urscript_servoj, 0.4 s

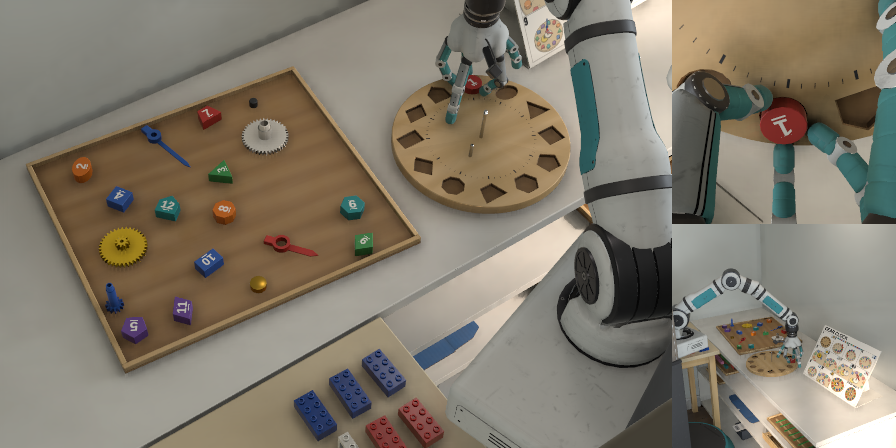R joints 40 50 82 -2 47 -34, 535 -406 35, 0 -3 -100, 100 -8 0, 39, tips 0 -28 146, 93 -31 144, 16 22 146, -16 22 146, -89 -29 145. Torso joints 625. Base. Camera -101 772 1316, 38 -48 -79, -77 -64 2
servoj([0.6999, 0.8695, 1.4391, -0.0294, 0.8183, -0.5962])
rq_move(192)
set_thumb([0.000, -0.028, 0.146])
set_index([0.093, -0.031, 0.144])
set_middle([0.016, 0.022, 0.146])
set_ring([-0.016, 0.022, 0.146])
set_little([-0.089, -0.029, 0.145])
set_torso([0.625])
set_base([0.000, 0.000, 0.0000])

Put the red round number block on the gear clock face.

servoj([0.6681, 0.7950, 1.4676, -0.0294, 0.8666, -0.5436])
rq_move(190)
set_thumb([0.000, -0.027, 0.146])
set_index([0.105, -0.034, 0.136])
set_middle([0.016, 0.023, 0.146])
set_ring([-0.016, 0.023, 0.146])
set_little([-0.103, -0.033, 0.137])
set_base([0.000, 0.000, 0.0001])
